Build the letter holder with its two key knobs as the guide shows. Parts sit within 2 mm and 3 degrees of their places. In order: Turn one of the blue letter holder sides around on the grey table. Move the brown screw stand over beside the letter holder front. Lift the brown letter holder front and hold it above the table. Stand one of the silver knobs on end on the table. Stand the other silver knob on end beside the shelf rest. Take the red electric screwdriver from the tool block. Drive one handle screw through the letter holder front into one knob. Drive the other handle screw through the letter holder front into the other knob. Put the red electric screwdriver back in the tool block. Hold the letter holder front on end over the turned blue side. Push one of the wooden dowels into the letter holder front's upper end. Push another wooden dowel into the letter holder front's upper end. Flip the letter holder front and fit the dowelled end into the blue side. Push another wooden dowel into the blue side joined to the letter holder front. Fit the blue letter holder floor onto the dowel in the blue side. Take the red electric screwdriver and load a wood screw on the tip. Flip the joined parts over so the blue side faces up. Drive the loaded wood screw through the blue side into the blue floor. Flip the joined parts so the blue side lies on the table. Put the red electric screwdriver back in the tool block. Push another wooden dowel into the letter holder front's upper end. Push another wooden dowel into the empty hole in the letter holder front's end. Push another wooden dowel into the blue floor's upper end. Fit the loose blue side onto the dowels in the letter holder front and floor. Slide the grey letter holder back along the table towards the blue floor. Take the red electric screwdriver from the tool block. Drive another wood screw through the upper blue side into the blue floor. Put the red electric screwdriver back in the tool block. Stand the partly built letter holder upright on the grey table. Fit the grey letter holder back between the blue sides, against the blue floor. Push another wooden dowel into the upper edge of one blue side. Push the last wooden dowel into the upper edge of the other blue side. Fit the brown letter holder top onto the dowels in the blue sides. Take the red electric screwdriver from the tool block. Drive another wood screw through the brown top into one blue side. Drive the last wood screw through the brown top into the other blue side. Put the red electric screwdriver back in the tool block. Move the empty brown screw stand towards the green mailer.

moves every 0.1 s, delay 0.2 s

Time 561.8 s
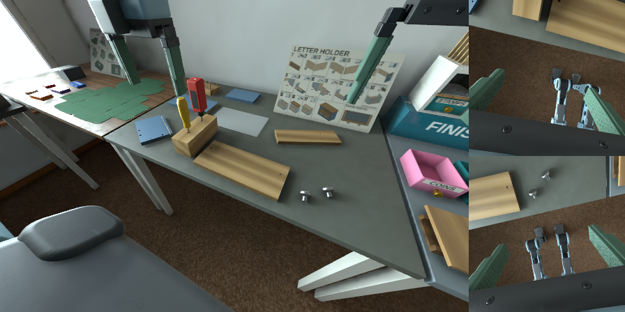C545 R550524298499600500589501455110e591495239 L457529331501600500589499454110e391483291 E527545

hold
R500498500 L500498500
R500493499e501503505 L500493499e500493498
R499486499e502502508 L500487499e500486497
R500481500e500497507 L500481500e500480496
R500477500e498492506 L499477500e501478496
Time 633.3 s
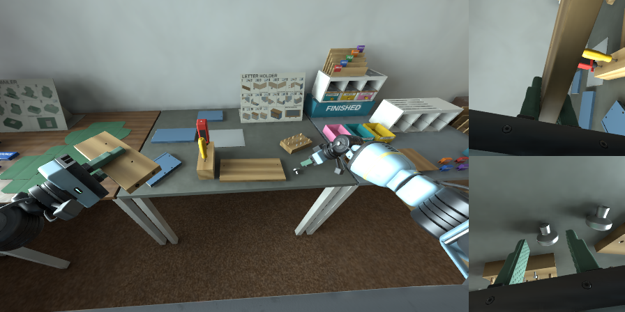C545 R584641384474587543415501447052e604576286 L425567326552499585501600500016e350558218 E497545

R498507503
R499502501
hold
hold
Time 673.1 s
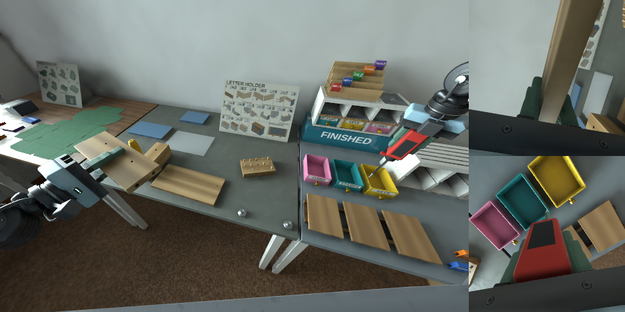C545 R627582344505600508577502436042e631549266 L425567326552499585501600500016e350558218 E497545

B498492500
B499495500
B500497500
hold
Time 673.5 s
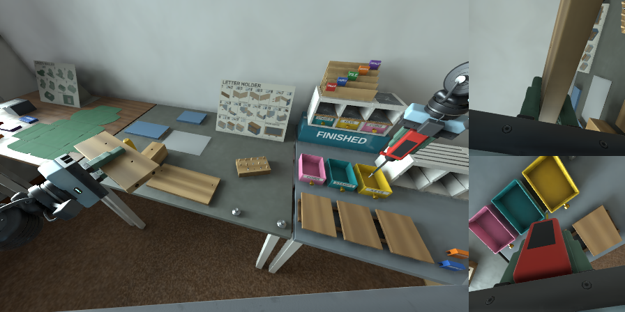C545 R627582344505600508577502436042e630549267 L425567326552499585501600500016e350558218 E497545

hold
hold
R488499497500506500500 L509507497500499500500e501507504
R476500494500512501500 L519515496500498500500e503517509
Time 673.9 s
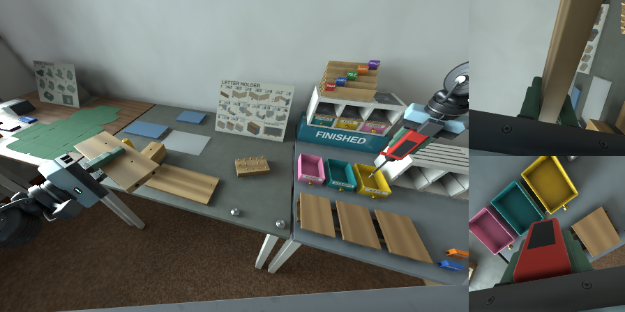C545 R627582344505600508577501436042e630549266 L425567326552499585501600500016e350558218 E497545

R465500492500517501500 L527520495500497500500e508533512
R456499490500522501500 L535526493500497500500
R449501489500525501500 L540531491500497500500
R447500489500526502500 L541531490500497500500
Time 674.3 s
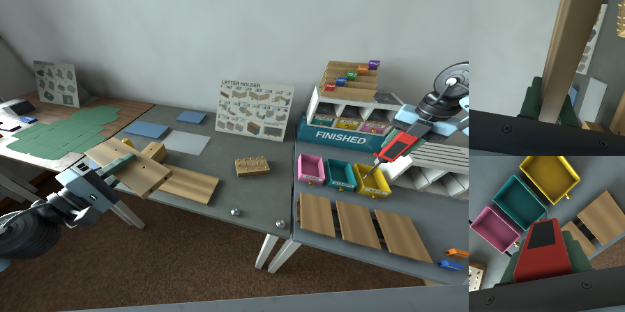C545 R615582342505600507562502422042e630550267 L434574324549500587501600500016e353572223 E497545

R448500488500526502500e492500512 L541532490500497500500
R448499488500526502500e491494514 L542532490500497500500
R448499488500527502500e490492515 L541532491500497500500
R447500489500526501500e487490518 L540531491500496500500
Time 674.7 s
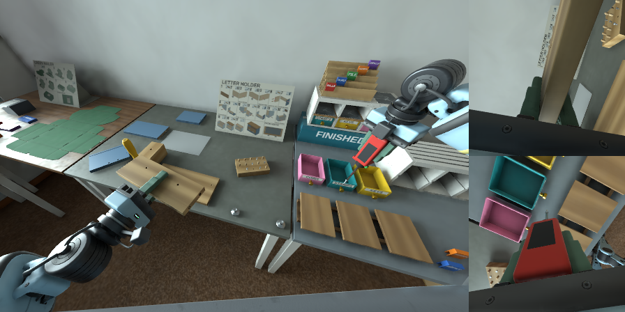C545 R593583337506600505528503404042e626551272 L452588320545499589501600501016e367595226 E497545

R447499489500526501500e485491520 L541531491500496500500
R448499489500527502500e483490521 L541532490500497500500
R448500488500527502500e480491522 L540532491500497500500
R448498489501526502500e478492522 L540531491500496500500
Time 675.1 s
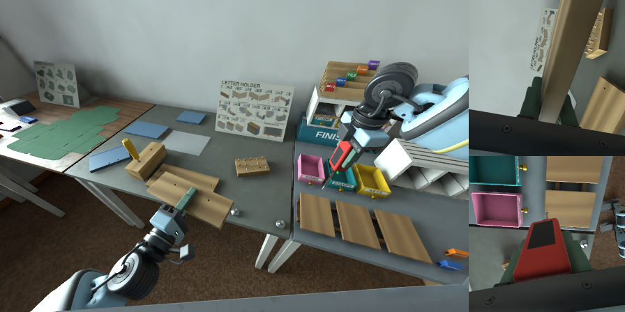C545 R573583333506600503494504400042e622548278 L468601317540499592501600501016e382610225 E497545

R447500489500526501500e474490523 L541532490499496500500e546521489
R448500488500526501500e471491524 L541531490499497500500
R448499489501526502500e469495523 L540531491500497500500
R448499489500526502500e467498522 L540532491500497500500
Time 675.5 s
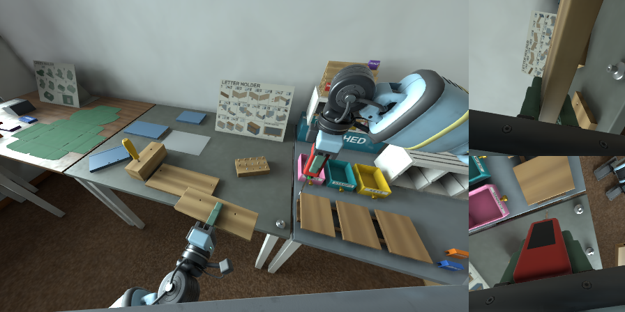C545 R547584327504600501452503413042e608543291 L488617312534500594500600500016e407624218 E497545

R447499488500527502500e462498522 L536528492500497500500
R447500489500527501500e460498520 L529522493500497501500
R447500489500526501500 L518514495
R448500489501526502500 L507505498
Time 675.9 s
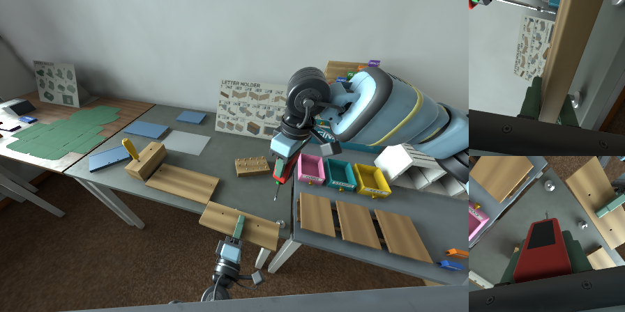C545 R524584322502600500422502438042e592542300 L504630309529499596500600500016e423627217 E497545

R454500490501523502500 L501501500
R463499492500519501500
R477499495500512501500
R491499498
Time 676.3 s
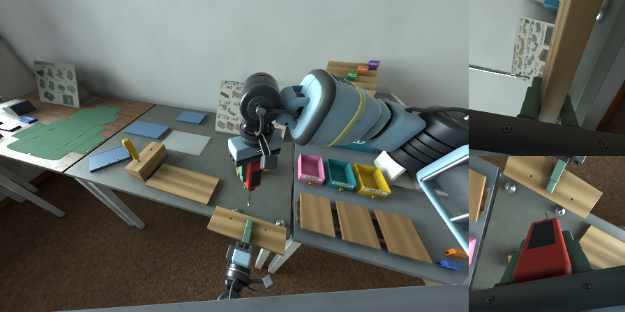C545 R505585319501600500406501466042e579542305 L508633308529500596500600500016e425627217 E497545

hold
hold
L501500502
L505503514500498500500
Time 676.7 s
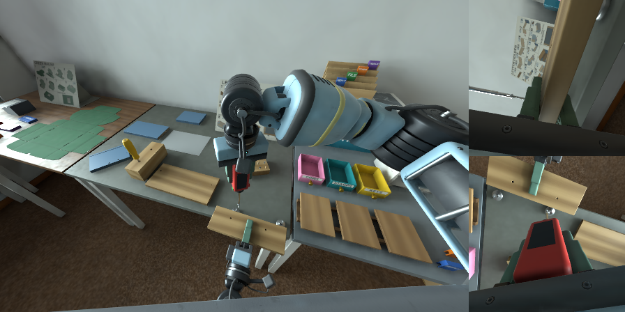C545 R499585317500600500403500476042e574542306 L508632308529500596500600500016e425627217 E497545

R500499499500501500500 L509506526500497499500
R500499500 L510508529500497500500
R500499500500500500500 L508509524500498500500
L504506513
